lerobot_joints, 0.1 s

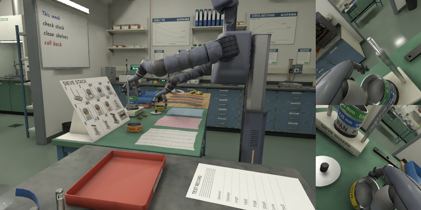R joints 51 57 -79 116 -155 64 -108, 497 -223 853, 0 0 -100, 100 -1 0, 71, tips 15 5 124, 24 91 125, 6 92 125, -10 42 56, -22 42 51. L joints 73 4 -77 70 36 -77 65, 650 -55 964, 0 0 -100, -100 1 0, 96, tips 15 9 124, 24 -103 125, 6 -103 125, -10 -40 66, -21 -39 59. Torso joints 738. Base. Camera 117 1311 1150, 25 -95 -18, -97 -25 1
{"right_j1.pos": 50.7, "right_j2.pos": 56.7, "right_j3.pos": -79.3, "right_j4.pos": 115.9, "right_j5.pos": -154.5, "right_j6.pos": 63.9, "right_j7.pos": -107.9, "right_grip.pos": 74, "right_thumb_x.pos": 14.6, "right_thumb_y.pos": 5.2, "right_thumb_z.pos": 124.3, "right_index_x.pos": 23.8, "right_index_y.pos": 90.8, "right_index_z.pos": 125.3, "right_middle_x.pos": 6.1, "right_middle_y.pos": 91.7, "right_middle_z.pos": 125.3, "right_ring_x.pos": -9.8, "right_ring_y.pos": 42.0, "right_ring_z.pos": 56.2, "right_little_x.pos": -21.8, "right_little_y.pos": 41.8, "right_little_z.pos": 51.0, "left_j1.pos": 72.6, "left_j2.pos": 4.0, "left_j3.pos": -77.4, "left_j4.pos": 69.6, "left_j5.pos": 36.4, "left_j6.pos": -77.0, "left_j7.pos": 64.9, "left_grip.pos": 100, "left_thumb_x.pos": 15.0, "left_thumb_y.pos": 9.3, "left_thumb_z.pos": 123.9, "left_index_x.pos": 23.9, "left_index_y.pos": -102.8, "left_index_z.pos": 125.3, "left_middle_x.pos": 6.3, "left_middle_y.pos": -103.2, "left_middle_z.pos": 125.2, "left_ring_x.pos": -9.9, "left_ring_y.pos": -40.0, "left_ring_z.pos": 65.9, "left_little_x.pos": -21.3, "left_little_y.pos": -39.0, "left_little_z.pos": 59.2, "t1.pos": 737.6, "forward.pos": 0.0, "left.pos": 0.0, "turn_left.pos": 0.0}

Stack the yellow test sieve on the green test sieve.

{"right_j1.pos": 50.8, "right_j2.pos": 56.7, "right_j3.pos": -79.3, "right_j4.pos": 116.0, "right_j5.pos": -154.5, "right_j6.pos": 63.9, "right_j7.pos": -107.9, "right_grip.pos": 59, "right_thumb_x.pos": 15.6, "right_thumb_y.pos": 25.6, "right_thumb_z.pos": 123.3, "right_index_x.pos": 23.0, "right_index_y.pos": 80.2, "right_index_z.pos": 125.4, "right_middle_x.pos": 6.1, "right_middle_y.pos": 81.1, "right_middle_z.pos": 124.4, "right_ring_x.pos": -10.3, "right_ring_y.pos": 42.6, "right_ring_z.pos": 55.5, "right_little_x.pos": -21.3, "right_little_y.pos": 41.4, "right_little_z.pos": 51.1, "left_j1.pos": 74.0, "left_j2.pos": 4.6, "left_j3.pos": -75.9, "left_j4.pos": 72.1, "left_j5.pos": 37.8, "left_j6.pos": -80.1, "left_j7.pos": 64.7, "left_grip.pos": 100, "left_thumb_x.pos": 15.1, "left_thumb_y.pos": 9.1, "left_thumb_z.pos": 123.7, "left_index_x.pos": 23.8, "left_index_y.pos": -102.8, "left_index_z.pos": 125.5, "left_middle_x.pos": 6.2, "left_middle_y.pos": -103.4, "left_middle_z.pos": 125.2, "left_ring_x.pos": -9.9, "left_ring_y.pos": -40.0, "left_ring_z.pos": 65.8, "left_little_x.pos": -21.6, "left_little_y.pos": -38.9, "left_little_z.pos": 58.7, "t1.pos": 737.6, "forward.pos": 0.0, "left.pos": 0.0, "turn_left.pos": 0.0}
